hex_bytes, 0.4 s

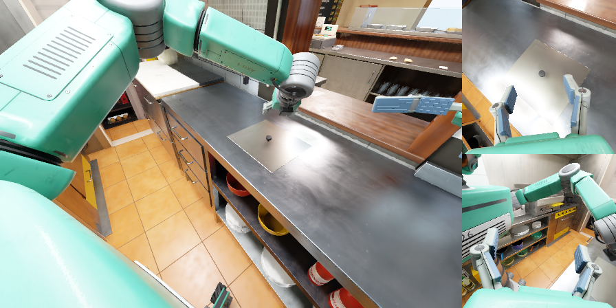R 220 106 178, -99 15 8, 11 16 98, 116. L 168 280 533, 7 74 67, 99 0 -11, 81. Base. Head 30 42. Camera 1381, 0 67 74, 100 0 0

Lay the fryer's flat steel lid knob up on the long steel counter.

done
